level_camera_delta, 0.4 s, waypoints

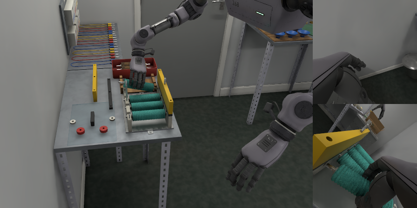R -70 747 1212, -16 97 -17, 22 -13 -97, 39, tips 15 20 124, 23 73 125, 5 74 125, -13 73 122, -33 71 110. L 269 601 529, 0 100 0, 88 0 47, 96, tips 15 12 123, 26 -105 124, 5 -106 125, -16 -106 122, -40 -102 103. Base. Camera 836, 1 58 81, 100 -2 0

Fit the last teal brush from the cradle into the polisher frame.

R510502502500500500485t502525493i499487497m500494498r500497500l500499500 L500500500 B500500500
